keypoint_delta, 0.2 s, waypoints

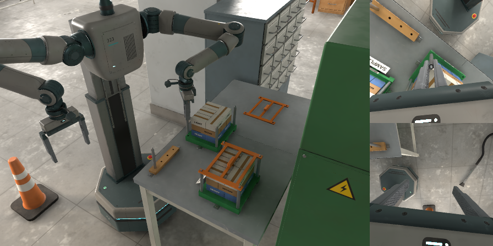R -475 787 883, 0 100 0, -71 0 -71, 128. L -29 914 1246, 0 100 0, -21 0 98, 13. Base. Camera 1070, -3 61 79, 100 4 0

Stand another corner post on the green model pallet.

R500500500500500500500500500 L500508501505499487499499512 B500500500
